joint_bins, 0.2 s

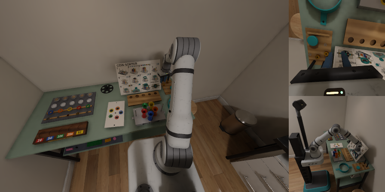R joints 13 41 88 2 49 -31, 653 -129 137, 3 2 -100, -28 96 1, 28. Torso joints 522. Base. Camera -1 139 748, 63 -9 -77, -14 -99 0

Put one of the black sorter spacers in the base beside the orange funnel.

134 145 97 128 138 132 66 128 128 128 128
